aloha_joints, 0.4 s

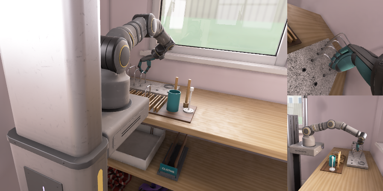R joints -1 64 -6 48 50 80 -119, 589 105 104, 6 12 -99, -17 98 11, 6, tips 14 30 103, 17 49 104, 3 48 102. Torso joints 584. Base. Camera -440 -323 388, 86 35 -37, 40 -91 6
[-0.011, 1.125, -0.106, 0.845, 0.868, 1.393, -2.072, 0.07, 0.014, 0.030, 0.103, 0.017, 0.049, 0.104, 0.003, 0.048, 0.102, 0.584, 0.000, 0.000, 0.000]

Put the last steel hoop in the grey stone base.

[-0.010, 1.125, -0.106, 0.848, 0.868, 1.392, -2.074, 0.14, 0.013, 0.028, 0.104, 0.018, 0.052, 0.104, 0.003, 0.052, 0.104, 0.584, 0.000, 0.000, 0.000]
